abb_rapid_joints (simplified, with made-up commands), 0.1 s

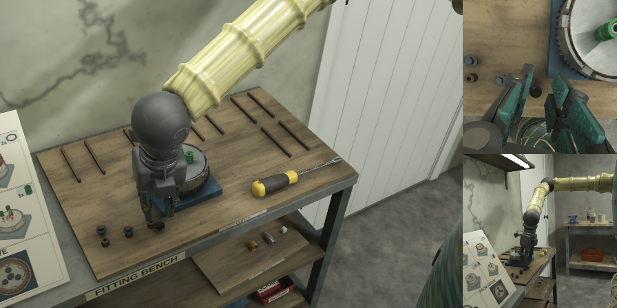R joints 97 17 62 109 74 69 -63, 656 66 74, 22 -8 -97, -36 -93 -1, 26. Torso joints 743. Base. Camera 105 406 747, 56 -52 -65, -64 -77 6
MoveAbsJ [96.8,17.4,62.2,109.1,74.4,68.9,-62.7], v10, fine, tool0;
g_MoveTo 25.6;
Set_torso [743.0];
Set_base [0.0,0.0,0.0];

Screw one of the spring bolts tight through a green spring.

MoveAbsJ [96.5,17.3,62.0,109.0,74.1,68.7,-62.5], v20, fine, tool0;
g_MoveTo 15.6;
